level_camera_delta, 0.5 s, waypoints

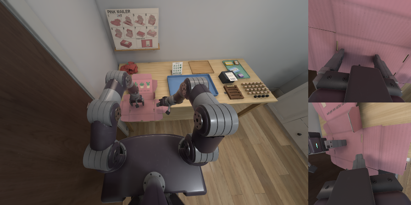R 32 756 439, -58 78 23, 81 54 20, 0. L -150 807 477, 0 100 5, 100 0 6, 91. Base. Camera 1623, 0 85 52, 100 0 0

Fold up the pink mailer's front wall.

R455520390512503493501 L499508498500499500502 B500500500
